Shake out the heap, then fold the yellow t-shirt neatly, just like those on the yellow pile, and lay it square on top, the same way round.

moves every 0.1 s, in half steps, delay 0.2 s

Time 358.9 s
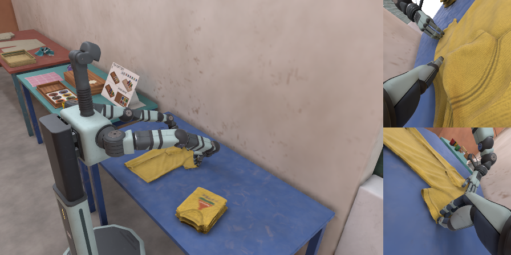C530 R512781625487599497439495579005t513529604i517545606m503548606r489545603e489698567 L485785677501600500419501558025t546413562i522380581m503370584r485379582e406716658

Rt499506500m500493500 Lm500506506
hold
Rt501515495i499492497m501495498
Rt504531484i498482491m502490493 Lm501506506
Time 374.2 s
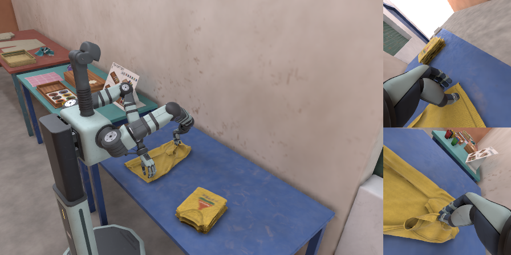C530 R481759646495599485447510584000t513534605i519542606m503540606r489539602e480667578 L445773589498599486425508566027t513480604i517442605m503441605r490441602e408677660

L497500499
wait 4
L496500502
hold
hold
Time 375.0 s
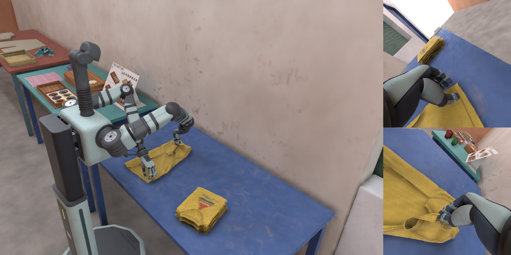C530 R481759646495599486447510584000t513534605i519542606m503540606r489539602e480667577 L445774589498599486425508566027t513480604i517442605m503441605r490441602e409679659

L498498501
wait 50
L500504500
L502508499499502498500
L502514499499506498500
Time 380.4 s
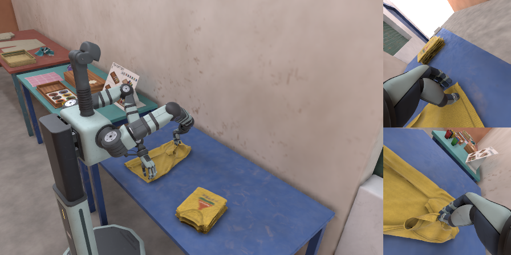C530 R481759646495599486447510584000t513534605i519542606m503540606r489539602e480667577 L445774589498599486425508566027t513480604i517442605m503441605r490441602e409679659

L504518498500506500500
L505520497500506500500
L504520498500506500500
L503516501500504500500
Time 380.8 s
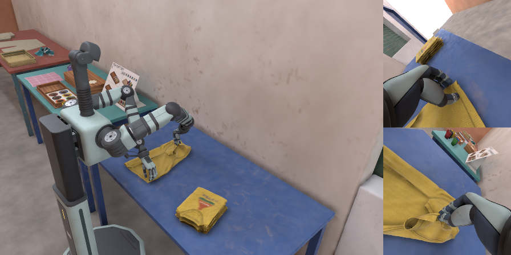C530 R481759646495599485447510584000t513534605i519542606m503540606r489539602e480667578 L446777589498599486427508568027t513480604i517442605m503441605r490441602e410682659

L503510501500504500500
Lt499499500
hold
Lt498496500i500501500m500501500r500503500
